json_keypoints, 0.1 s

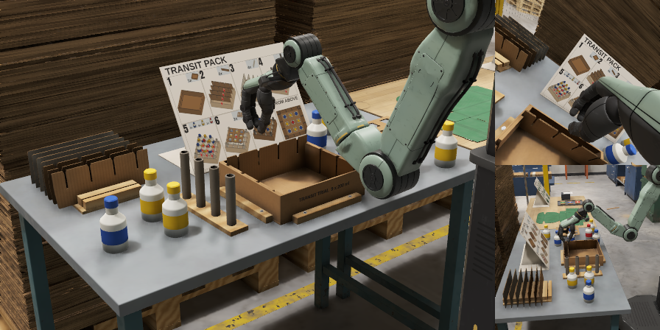R 655 72 154, 12 0 -99, 99 7 12, 12, tips 20 41 149, 31 71 150, 8 72 150, -13 49 79. Base. Camera -797 989 780, 78 -48 -39, -53 -85 -2
{"arm": {"points": [640.7, 71.2, 273.4, 638.9, 70.7, 152.4, 670.4, 72.9, 156.1], "thumb": [19.6, 40.5, 148.8], "index": [30.8, 71.4, 149.6], "middle": [8.1, 71.6, 149.8], "ring": [-13.4, 48.6, 78.5]}, "base": [0.0, 0.0, 0.000]}

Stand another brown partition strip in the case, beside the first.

{"arm": {"points": [654.6, 123.1, 273.1, 654.8, 122.8, 152.0, 687.0, 124.9, 156.4], "thumb": [19.6, 39.8, 148.9], "index": [30.9, 72.0, 149.7], "middle": [8.1, 72.0, 149.8], "ring": [-13.3, 48.4, 79.8]}, "base": [-0.2, 0.0, 0.000]}
